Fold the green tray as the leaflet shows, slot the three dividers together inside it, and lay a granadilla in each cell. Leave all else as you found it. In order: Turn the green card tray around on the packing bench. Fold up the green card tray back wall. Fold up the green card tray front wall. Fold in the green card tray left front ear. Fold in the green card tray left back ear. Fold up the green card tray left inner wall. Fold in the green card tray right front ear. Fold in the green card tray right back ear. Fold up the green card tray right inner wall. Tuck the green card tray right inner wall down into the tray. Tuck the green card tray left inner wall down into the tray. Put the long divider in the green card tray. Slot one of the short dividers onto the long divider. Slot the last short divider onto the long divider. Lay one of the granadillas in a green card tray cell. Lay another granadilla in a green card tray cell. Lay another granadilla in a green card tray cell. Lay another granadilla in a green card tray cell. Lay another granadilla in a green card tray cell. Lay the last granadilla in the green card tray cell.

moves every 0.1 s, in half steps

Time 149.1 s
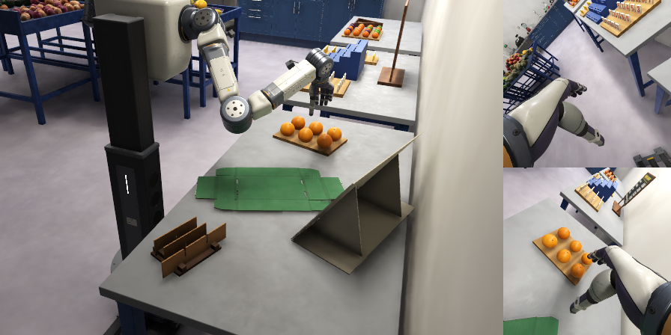C530 R564642613500600500536500593096t515488623i521606624m504606625r487607622l472604602e493629557 L470642735500600500464500407096t515512623i521394624m504394625r487393622l472396602e382608733

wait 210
Lm500501500
Li498500500m500515500r500508501l500502501
Li496500500m500547485r500538496l502520507
Li495500500m501555465r502563471l505551498
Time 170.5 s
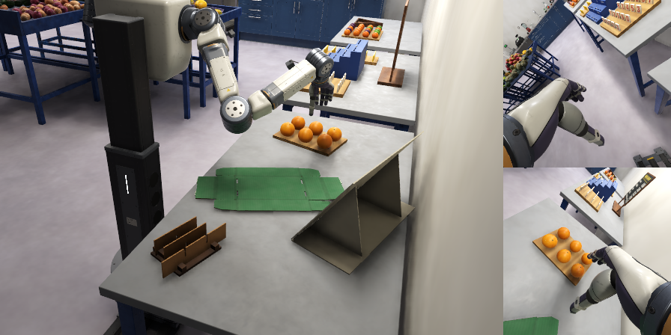C530 R564642613500600500536500593096t515488623i521606624m504606625r487607622l472604602e493629557 L470642735500600500464500407085t515512623i518394624m504429618r487421621l473409608e382608733

Lm502540454r502552450l507561471
Li498500500m502516465r502525452l505540452
Lr501504474l502513463
Ll500499483
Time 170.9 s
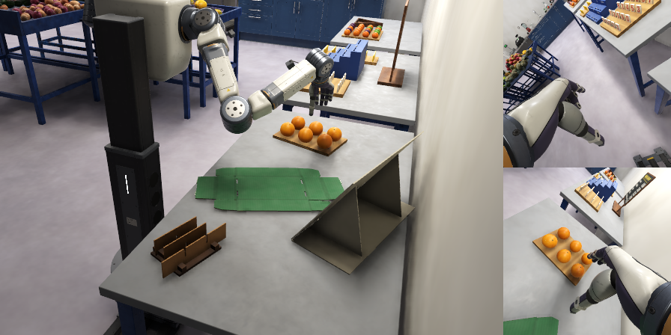C530 R564642613500600500536500593096t515488623i521606624m504606625r487607622l472604602e493629557 L470642735500600500464500407072t515512623i515395624m506456575r490460568l478462563e382608733

Ll500499496
Rm500499500 Lr500500499l501500498
Ri498500500m500485500r500492501l500499501
Ri496500500m500453485r500462496l502480507 Ll500500499
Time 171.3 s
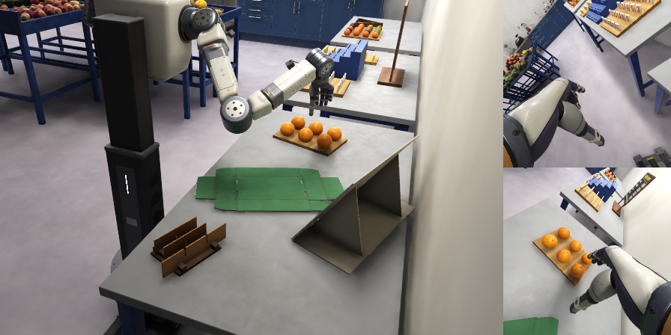C530 R564642613500600500536500593096t515488623i520606624m504595625r487601622l472603603e493629557 L470642735500600500464500407072t515512623i515394624m506456574r490460566l479461560e382608733

Ri495500500m501445465r502438471l505448498
Rm502460454r502448450l507438471
Ri498500500m502484465r503476452l505460452
Rr501496474l502488464
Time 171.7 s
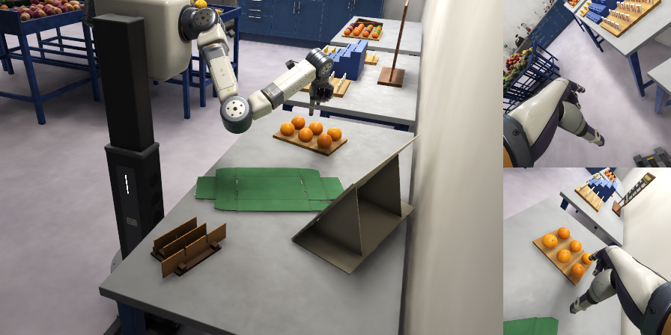C530 R564642613500600500536500593072t515488623i516605624m506544577r490540571l479537569e493629557 L470642735500600500464500407072t515512623i515394624m506456574r490460566l478461560e382608733

Rl500501483
Rr500500498l500501496
Rr500500499l500501497 B500500499
B500500495
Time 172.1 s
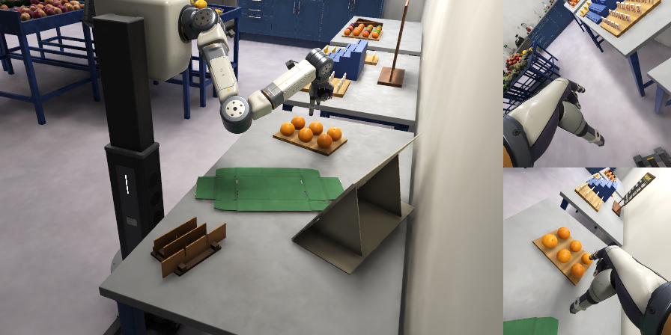C530 R564642613500600500536500593072t515488623i515606624m506544575r490540567l478539560e493629557 L471642735500600500464500407072t515512623i515394624m506456574r490460566l478461560e382608733

B499500488
B498500480
B497500473
B497500465
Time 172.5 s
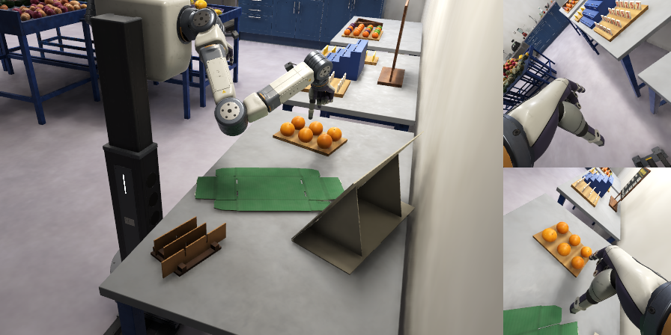C530 R563642603500600500541500591072t515488623i515606624m506544575r490540566l478539560e490629552 L477642730500600500459500409072t515512623i515394624m506456574r490460566l478461560e387608734

B496500457
B495500450
B494499444
B494499438
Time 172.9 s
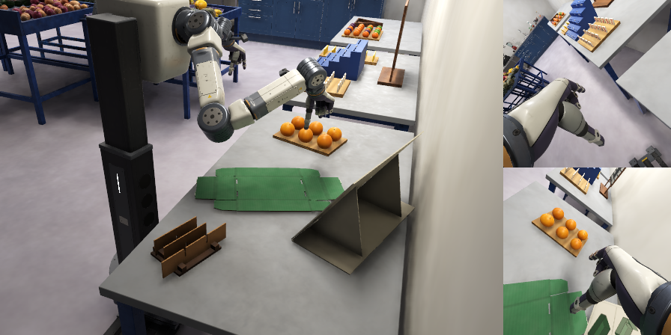C530 R558642578500600500554500584072t515488623i515606624m506544575r490540566l478539560e479629540 L492642717500600500446500416072t515512623i515394624m506456574r490460566l478461560e402608734

B494499433
B493498427
B492497423
B491497420
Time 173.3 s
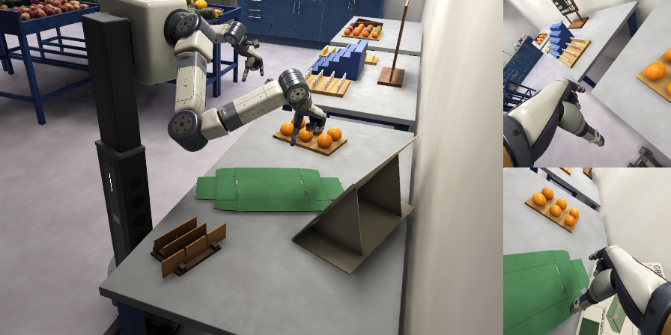C530 R545642545500600500571500571072t515488623i515606624m506544575r490540566l478539560e460629524 L510642694500600500430500429072t515512623i515394624m506456574r490460566l478461560e425607729

B491497417
B492496414
B492495413
B492495412
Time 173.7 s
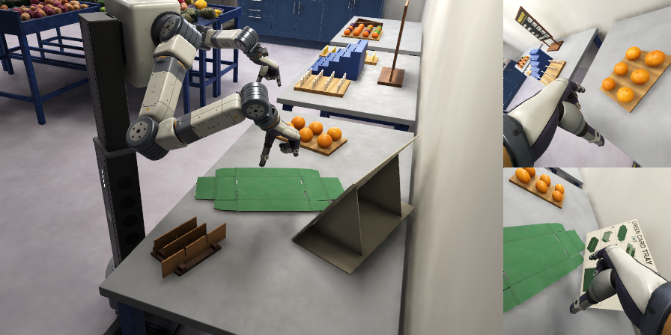C530 R523642509500600500586500552072t515488623i515606624m506544575r490540566l478539560e435629510 L524642663500600500414500448072t515512623i515394624m506456574r490460566l478461560e450607718

B491494410
B492493410
B493492411
B494493413
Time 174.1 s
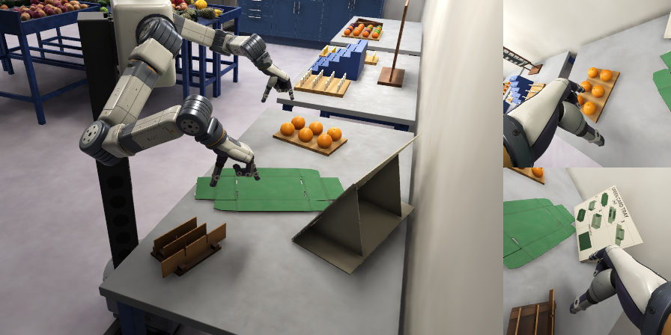C530 R492642478500600500596500528072t515488623i515606624m506544575r490540566l478539560e407629501 L532642627500600500404500472072t515512623i515394624m506456574r490460566l478461560e474607699

B494493415
B495493419
B496493424
B496493428
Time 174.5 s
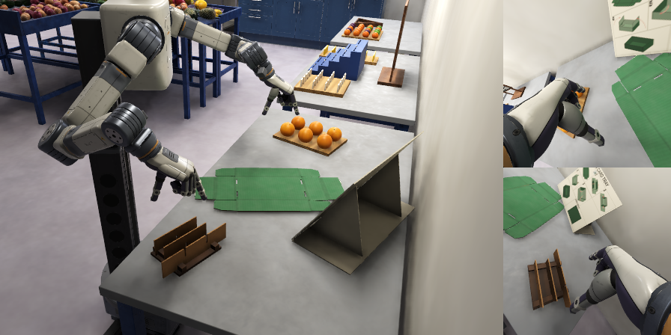C530 R459642459500600500600500506072t515488623i515606624m506544575r490540566l478539560e381629500 L531642594500600500400500494072t515512623i515394624m506456574r490460566l478461560e492607677

B497494432
B497494437
B498495444
B499495451
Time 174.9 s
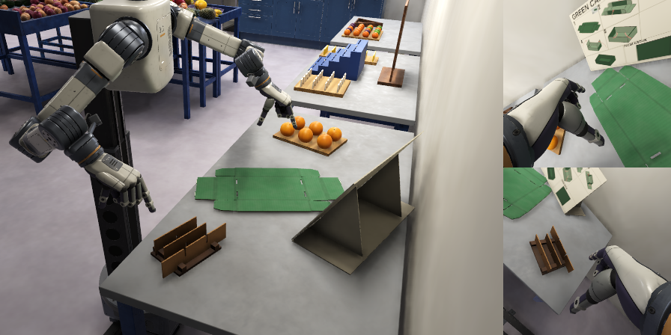C530 R431642448500600500599500488072t515488623i515606624m506544575r490540566l478539560e361629503 L527642569500600500401500511072t515512623i515394624m506456574r490460566l478461560e502607657

B499496458
B499497465
B500498472
B500499479
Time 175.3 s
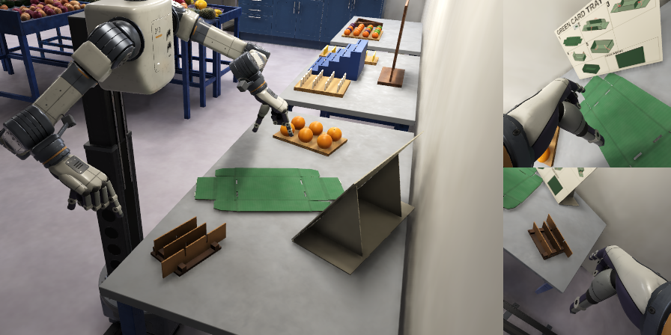C530 R416642445500600500598500479072t515488623i515606624m506544575r490540566l478539560e351629506 L523642556500600500402500521072t515512623i515394624m506456574r490460566l478461560e507607644

B499499487
hold
hold
hold
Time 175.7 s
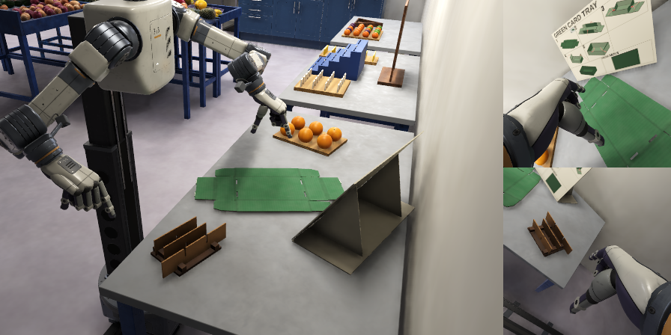C530 R414642445500600500597500478072t515488623i515606624m506544575r490540566l478539560e348629507 L522642554500600500403500522072t515512623i515394624m506456574r490460566l478461560e508607642

hold
hold
hold
hold
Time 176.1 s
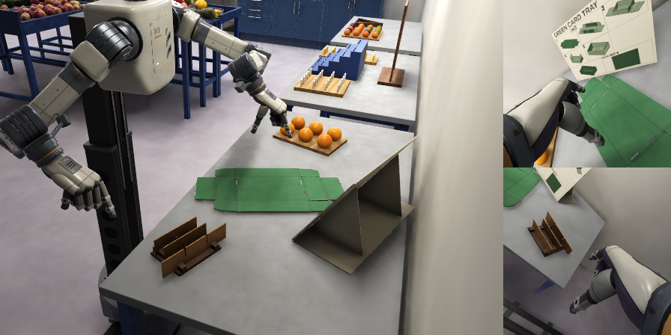C530 R414642445500600500597500478072t515488623i515606624m506544575r490540566l478539560e348629507 L522642554500600500403500522072t515512623i515394624m506456574r490460566l478461560e508608642

hold
hold
hold
hold
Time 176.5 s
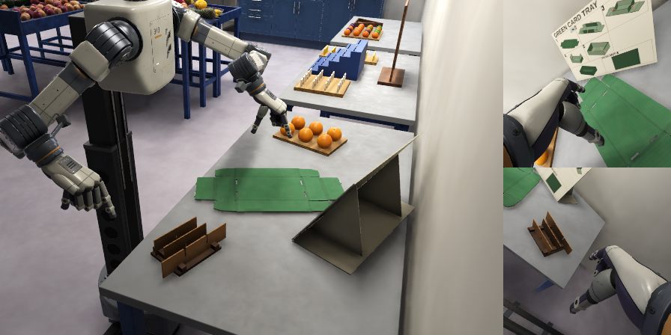C530 R414642445500600500597500478072t515488623i515606624m506544575r490540566l478539560e348629507 L522642554500600500403500522072t515512623i515394624m506456574r490460566l478461560e508608642

hold
hold
hold
hold
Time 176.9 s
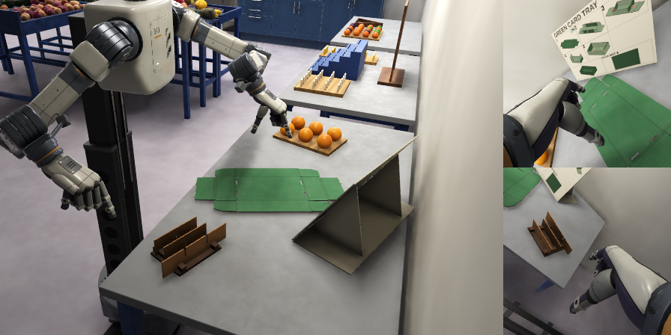C530 R414642445500600500597500478072t515488623i515606624m506544575r490540566l478539560e348629507 L522642554500600500403500522072t515512623i515394624m506456574r490460566l478461560e508608642

hold
hold
hold
hold
hold
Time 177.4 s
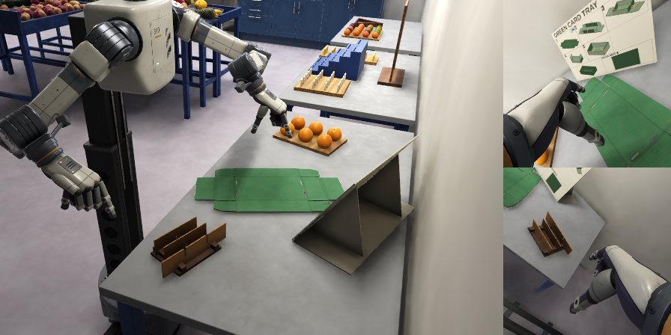C530 R414642445500600500597500478072t515488623i515606624m506544575r490540566l478539560e348629507 L522642554500600500403500522072t515512623i515394624m506456574r490460566l478461560e508608642

hold
hold
hold
hold
hold
